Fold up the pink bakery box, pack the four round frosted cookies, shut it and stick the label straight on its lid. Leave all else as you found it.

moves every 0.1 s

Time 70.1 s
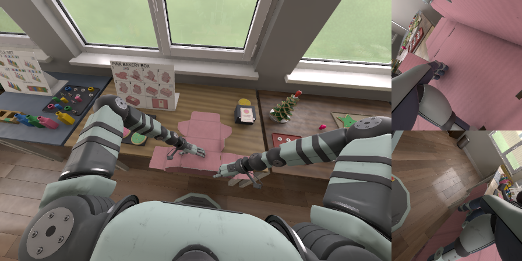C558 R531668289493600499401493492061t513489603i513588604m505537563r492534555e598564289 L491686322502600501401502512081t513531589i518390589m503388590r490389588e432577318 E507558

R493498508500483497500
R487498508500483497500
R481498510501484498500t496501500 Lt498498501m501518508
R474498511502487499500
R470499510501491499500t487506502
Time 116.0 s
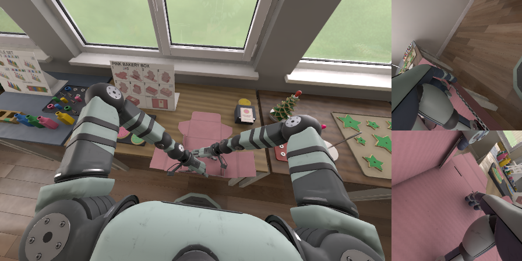C558 R508685317498600501401498511081t514469589i517610590m503611591r489611588e574581302 L501668292507600497406507534057t511509603i513416605m506464562r492466556e433567318 E507558

L497499502501504501500e498500499
L493497505501510502500
Rm498488506 L490492507501513502500t506498500i498505501
Rt501500500 L489487508501513502500
L488477506500512502500t502500500i500503500
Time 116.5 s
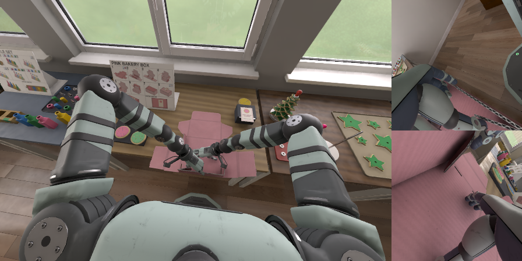C558 R508684316498600501401498511081t514469589i517610590m503611590r489611588e574580302 L497663295503600498415504552052t518506603i512420606m506464562r492466556e434560318 E507558

L488466504500510502500t502501500i500502500
L492471502501506501500t497502501i500497500
Rt500501500 L497488501500503500500t495503500i501491498
Lt495503500i501491498
Rm499488507
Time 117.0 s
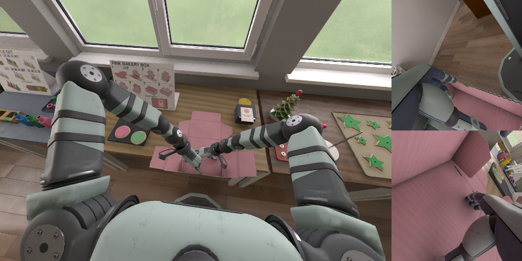C558 R508684317498600501401498511081t513469588i517610590m503611590r489611588e574580303 L494654297502600498419503559058t514510603i512415605m506464562r492466556e432550315 E507558

L500500500
Rt502500501 Lt499500500i500497499
hold
hold
Rm499488508 L481502506499493498500t500497501i500503501
L461503512497486495500t500494501i500507501
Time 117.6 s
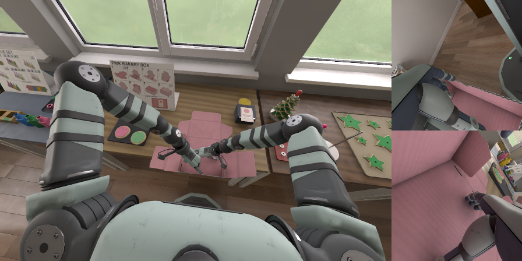C558 R507684316498600501401498511081t514469589i517610590m503611590r489611588e573580302 L491654298503600498417504556060t513510603i512412604m506464562r492466556e427550314 E507558

L452503514497484494500t500492500i500510497
Rt501500500m498487508 L452503513497485494500t500491495i500511492
Rm498487507 L454504514497485494500t500489490i500510488
L455504515497484494500t500489488i500509490
Rt500501500 L455504514496484494500i500503494e458512469
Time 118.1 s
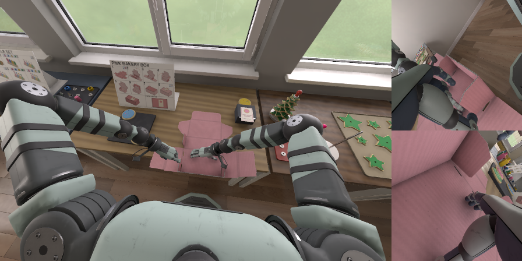C558 R508684317498600501401498511081t514469589i517610590m503611591r489611588e574580302 L466656305516599495406517528034t513494596i513430594m506464562r492466556e400554301 E507558

L455506514496485494500t500496495i501502498e463515469
L456513512497488492500t500499500i500501500
L458521510497492489500t500495500i501506498m500500498r500500498
Rt501500501 L463529508498496488500t500499499i500501500m499500500r500500499
Rt502500501 L468534506499498488500t500497498i501504499
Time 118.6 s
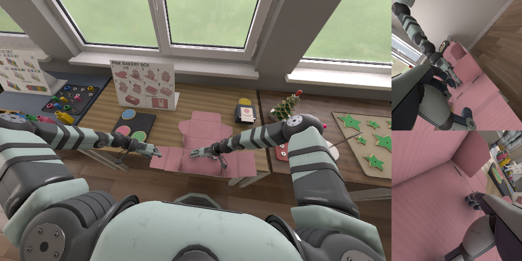C558 R508684317498600501401498511081t514469588i517610590m503610591r489611588e574580303 L444665312534594494407535509026t513488592i513435591m505464561r492466555e386567290 E507558

L477539504499499490500t500501499i500498501m500500501r500500501
L485541502499500493500e512551508
L493537500500500495500i499497500e515546507
Rt500501500m498488506 L500530499500500497500e511537500
L510518498
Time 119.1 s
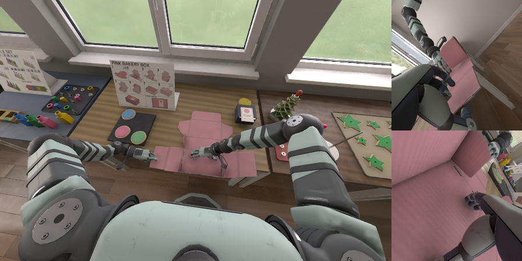C558 R508684317498600501401498511081t514469589i517610590m503610591r489611588e574580302 L437684312547588492412547508028t513489591i513432591m505464562r492466555e390592291 E507558

L520506496t500499500i500501500
Rm498489507 L517493497501500499500t501495500i501504500
Rt501501501 L505482499500500498500i501505500
Rm499489507 L500477500500500498500t501496500i501505500
Rt502500501 L503476499500500498500i500505500
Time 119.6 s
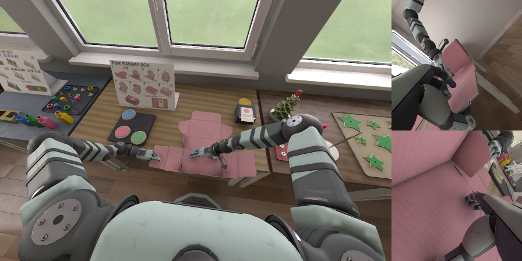C558 R508685317498600501401498511081t514469588i517610590m503611590r489611588e574581303 L442680311549587493413549508022t514485591i514437591m505464562r492466556e390588292 E507558

L508476498499500497500t500501500i499500500
L512477498499500496500t499499499i500503499m500500499r500500499
Rt501501501 L513483498499500495500t500493498i501507497m500500498r500500497
L513490498500500496500t501486496i502513495m500500497
Rt500501501 L510496499500500497500t501488497i502510496m500500497
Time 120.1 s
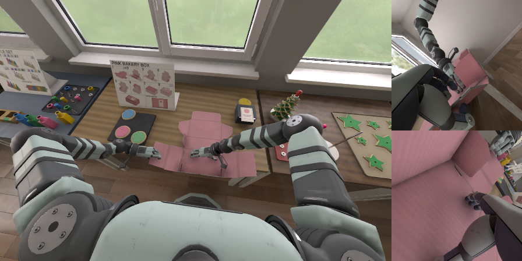C558 R508684317498600501401498511081t515469589i517610590m504611590r489611588e574580303 L447670311554584492417555507016t513482590i515443589m505464561r492466554e388582291 E507558

Lt501489497i501508498m500500497r500500498
Lt500505501i498492504m500500502r500500503
Lt500509504i499494505m500500504
Rt500501500 Lt500508503i500499504
Li500504501
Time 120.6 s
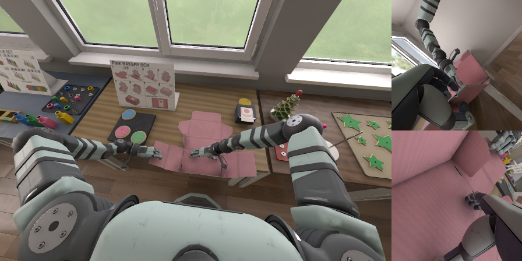C558 R508684317498600501401498511081t514469589i517610590m504611590r489611588e574580303 L449669311556583492418556507014t514481590i515446591m505464562r492466555e388582291 E507558

Li500505500
Li500505500
Li501505500
Rt501500501 Li501505500
Rm498488508 Li501505500
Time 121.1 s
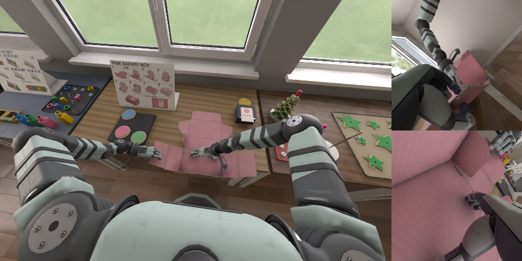C558 R508685317498600501401498511081t514469588i517610590m504611590r489611588e574581303 L449669311556583492418556507011t514482590i516454592m505464562r492466556e388582291 E507558

Lt500499500i500501500
Lt500494499i500503498m500500499r500500499
Lt500489497i501507494m500500497r500500497
Rt500501500 Lt501486495i502511492
Li502508494m500500497
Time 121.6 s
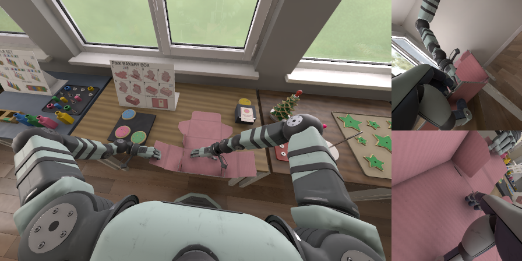C558 R508684317498600501401498511081t514469589i517610590m503611591r489611588e574580303 L449670311556583492418556507000t514474589i517460588m505464560r492466553e388583291 E507558

Rm498489507 Lt502488495i502510495m500500497r500500498
L501499499t502488495r500500498
L502491500500500503500i502511494m500500497r500500498
Rt501500501 L503479499500500507500t502488494i503511492r500500498
Rm498489506 L508473499501500509500m500500497r500500498
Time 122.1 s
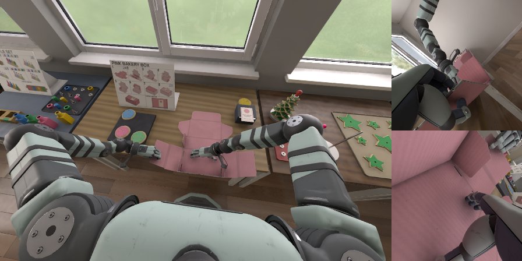C558 R508684317498600501401498511081t514469588i517610590m503612591r489611588e574581302 L449665311552585492415553507000t514473590i517460591m506464556r492466551e387576292 E507558

L513473497501500510500t502485492i503514488r500500498
L517475496501500510500
Rm499486507 L520476496501500510500t502483491i503513489m500499499r500499498
Rt499500500 L522477496501500509500e507473502
L524479496500500509500e508477503
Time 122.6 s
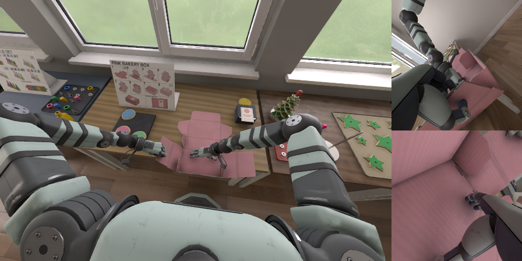C558 R508684316499600501401499511081t515469589i517610590m503613590r489611588e574580302 L459654309537593494407537508000t514475593i517463589m506463553r492464548e390559293 E507558

Rm498485507 L526482495500500508500t503481488i502510492r500499498e512479507
L529485496501500508500
Rm497485507 L530487496501500507500
Rt499500500m497484507 L531485496501500507500
L523487496500499505500
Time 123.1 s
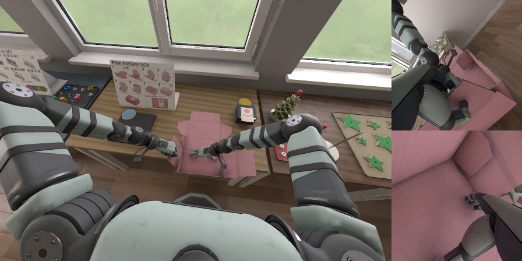C558 R508684316499600501401498510081t514469589i518610590m505612590r489611588e574580302 L473649307522597495403522509000t514476594i517465589m506463553r491463547e400550300 E507558

L511491498500499501500t503479486i502507493
Rm496484508 L495495500500500498500
L480498502500500496500t503479485i502507493m500500499
L472501503499499495500i502507494
Ri500500499m495483508 L471505503499500495500t503480487i502507494
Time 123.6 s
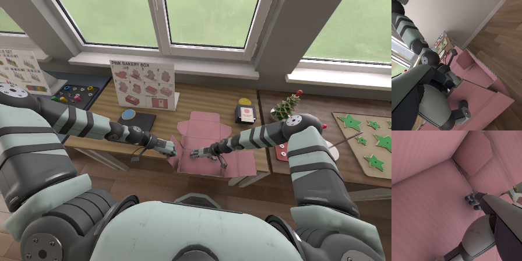C558 R508684316498600501401498510081t514468589i518610590m504612589r489611588e574580302 L468649308525597495404525508000t513475594i517464589m506462553r492463546e397551297 E507558

L479504502500500497500t501491495i501504497
Rm496483509 Lt500501500i500501500m500500501
Lt500502500i500501500m500500501
Rt499500500i500500501m498482509 Lt500502500i500500499
Lt500501500
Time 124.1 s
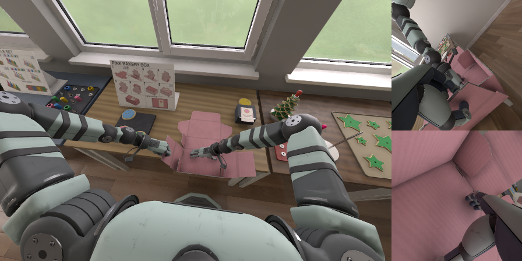C558 R508685316499600501401499511081t513469589i518610589m502612590r489611588e574581303 L463650309528596495404528509002t513477594i517463590m506462553r492463546e393553295 E507558

Lt501502499i500498500
Lt501504498i499494501m500500501r500500501
Rm499481509 Lt501504498i498486502m500502503r500501504
Rm500481509 Lt500504498i498484502m500501503r500501504
Rt499501501 Lt499505499i498485501m500502504r500501504
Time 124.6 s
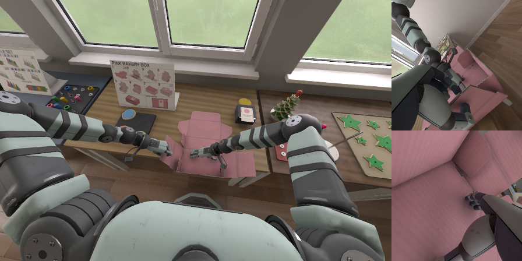C558 R508685316498600501401498511081t513468589i518610590m502612590r489611588e574581303 L463650309527596495404528508012t514482592i515451592m506464556r492464550e394553295 E507558

Lt500503499m500500505r500501504
Lm500499505r500501504
Rm500481509 Lt500499499i500498500r500501503
L500499500r500501502
Rm500480509 L492489501500500501500
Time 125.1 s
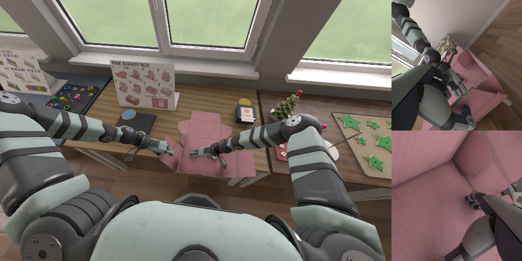C558 R508685316499600501401498511081t513469589i518610590m503612590r489611588e574581303 L463650309527596495404528508020t514485591i514441592m506463562r492466555e394553295 E507558

Rm500480509 L481476502500500503500
Rm500480509 L483477501500500503500
hold
Lt500499500
Rm501479509 Lt500498500
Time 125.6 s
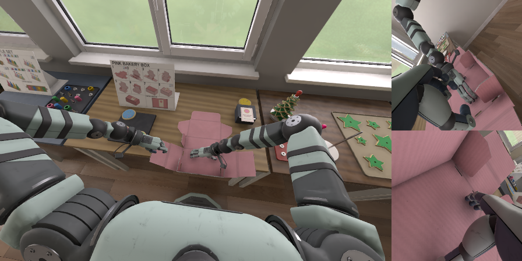C558 R508685317499600501401498511081t513469589i518610590m503612590r489611588e574581303 L456643310524597495403525508019t514484591i514441592m506463562r492466555e391545288 E507558

L501500500t500498500
Lt500497500
Rt499500500
Rt499500500 L501499499
Rt500501500
Rt500501500m500478509 L501499499
hold
Rt500500501
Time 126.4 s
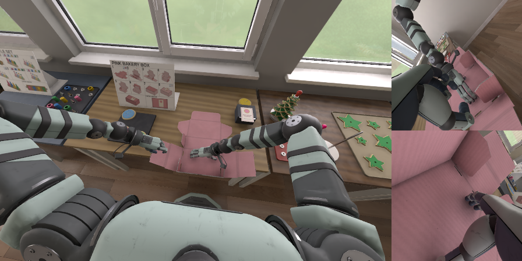C558 R508685317498600501401498511081t513469588i518610590m503611590r489611588e574581303 L456643309524597495403524508016t514481591i514441592m506463562r492466555e391545288 E507558

Rt501500501 L503501503
L508506512502500501500
Rm500478508 L513511520503500502500
L516513523503500502500
L516512524504500501500
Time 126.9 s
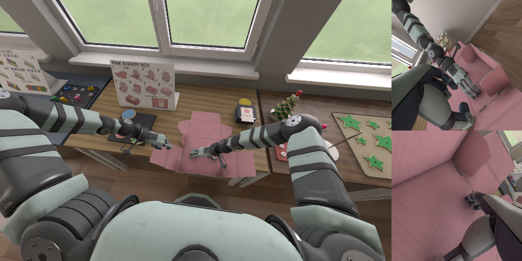C558 R508684317498600501401498511081t514469589i518610590m504611591r489611588e574581303 L461647317522597498403522509016t514481591i514441592m506463562r492466555e396548295 E507558

L515512524504500502500
Rt499500500 L515512523504500502500
L515512523503500502500
L514512523503500501500
L515512523504500501500
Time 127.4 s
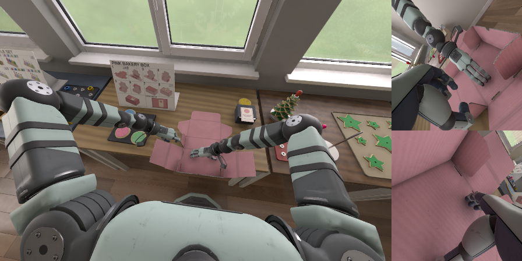C558 R508684317498600501401498511081t514469589i518610590m504609591r489611588e574580302 L468654330520598504402519511016t514481591i514441592m506463562r492466555e405554305 E507558

Rm499481508 L515513524504500502500
Rm499482509 L515513524504500502500
Rm499483509 L514512523503500502500
L514512523503500502500
Rt499500500m499484508 L513515522504500501500
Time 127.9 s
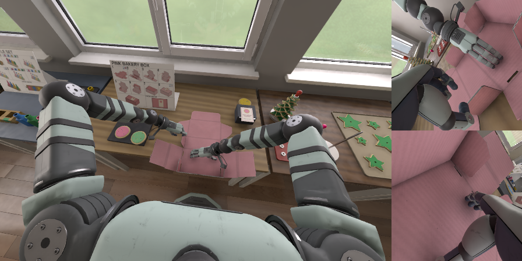C558 R508684317498600501401498511081t513469589i518610590m503608592r489611588e574580302 L475660342517598509402515512016t514481591i514441592m506463562r492466555e415562312 E507558

L509521516503499501500
L506524509e509524505
Rm499485508 L503521503
L500515500
L500507500
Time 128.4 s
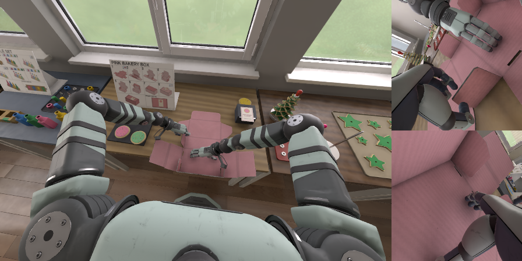C558 R508684316498600501401498511081t513469589i518610590m503609592r489611588e574580302 L479671348515598512402514512016t514481591i514441592m506463562r492466555e420571315 E507558

Rm499486508
Rt499501500m499486507 Lm499501501
Lt500498500i500503500
Rt498500500m499487507 Lt501496500i501505500
Lt501496500i501505500
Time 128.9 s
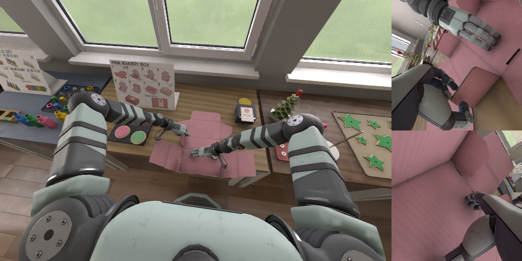C558 R508684317498600501401497511081t513469589i518610590m503609592r489611588e574580302 L479672348515598512402514512013t514479591i515443592m505464562r492466555e420572315 E507558

Lt501496500i501505500
Rm499488507 Li500505500
Rt499500500m499488506 Lt500498500i500505500
Lt500498500i500505500
Lt500497500i501506500
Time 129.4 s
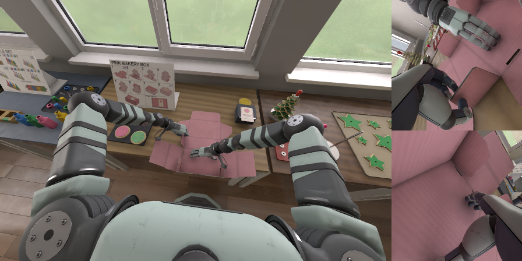C558 R508684317498600501401498511081t513469589i518610590m503610591r489611588e574580302 L479672348515598512402514512004t515474591i515451592m505464562r492466555e420572315 E507558

Rm499489506 Lt500497500i501506500
Rt500499500 Lt500497499i501506499
Lt500496499
Lt500496500i500502499
Rt498500500 Lt500500499
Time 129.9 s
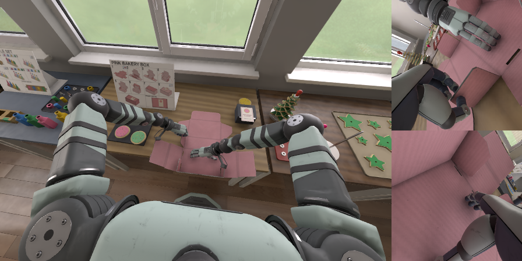C558 R508684317498600501401498511081t513469589i518610590m504610591r489611588e574580302 L479672348515598512402514512000t515470591i516457592m505464562r492466555e420572315 E507558

Rt499500500 Lt500495497i501506496m501499498r500500499
Rm499490506 Lt501490494i502511492m501500497r500500497
Lt502487492i503513490
Rt498500500 Lm500500497
Rm499490506 L500498497501501501500t502486492i503513490m500500497r500500498
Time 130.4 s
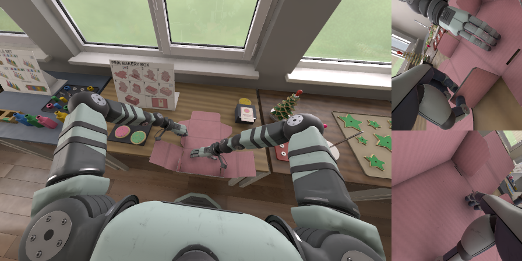C558 R508684316498600501401498511081t513469589i518610590m504610591r489611588e574580302 L479672348515598512402514512000t515470590i516458591m506464559r492466552e420572315 E507558

Rm499491506 L501492491501501505500t502486493r500500498
Rt498500499 L502487483501501509500m500500497r500500498
L503487478501499510500r500500498
Rm498491506 L501490475501498509500
L499493474501498506500m500500498r500499498
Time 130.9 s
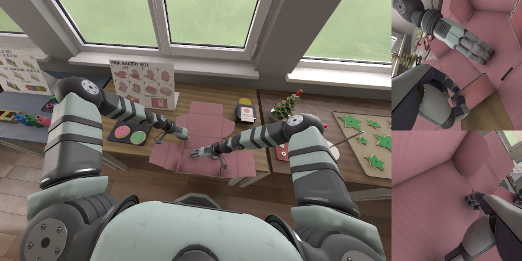C558 R508684316498600501401498511081t512469589i518610590m504611591r489611588e574580302 L479666339501599515401500511000t514469591i516458592m506464555r492466549e422560314 E507558

L498496473500498503500
L497499472
L496503473499499500500m500499499r500499499e489502497
Rm498491506 L496507474499499499500e489507498
L496510474
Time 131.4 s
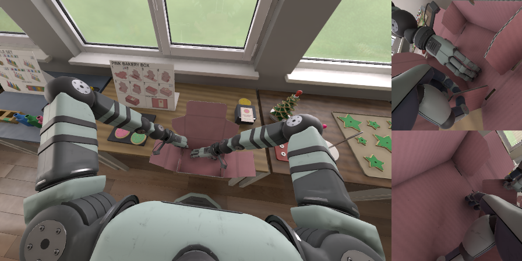C558 R508685316498600501401498511081t512469589i518610590m504610591r489611588e574580302 L478667326501599516400499509000t514469591i516458591m506463553r492465547e418559313 E507558

Rt499499499 L496514476500500499500
Rm498491506 L497514480
Rt499498499 L498509488
Rt500498499
Rt500498499 L500502497
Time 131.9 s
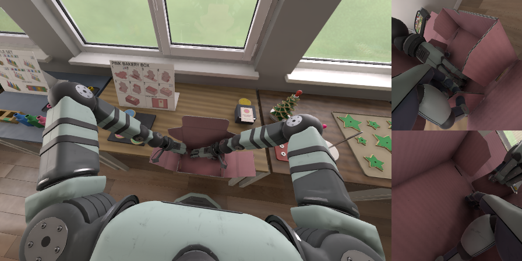C558 R508685316498600501401498511081t512469589i518610590m503610591r489611588e574580302 L477671320502599517400500509000t514469591i516458591m506463553r492464547e417562313 E507558

Rt498499499
R507506498t498499499
R513496497t499499499
R516481497t498499499
R511462495t501499499
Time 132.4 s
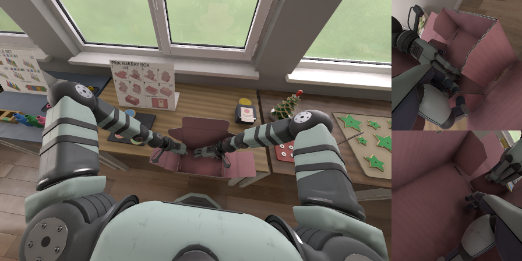C558 R512679315502600500401502512081t510469589i518610590m502603596r489611588e576576301 L477671319502599516400500509000t514469590i516458591m506462553r492464547e417562312 E507558

R505450494499501498500t502500499m501504497
R508450493499504499500m502508495e518460489
R516459492497507501500t501500500
R528477491495512503500m501504497
R536493490494516503500
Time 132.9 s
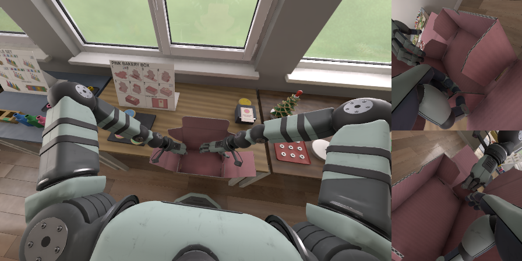C558 R522659311500600494403501526081t512469589i518610590m503610591r489611588e588558294 L477671319502599516400500509000t514469590i516458591m506462553r492464547e417562312 E507558

R539500490494518503500
R535502494495516503500
R524503504496511502500
R514503512498505501500 L499502500t503486491i503513491r500499499
R508502514499502500500 L501502505
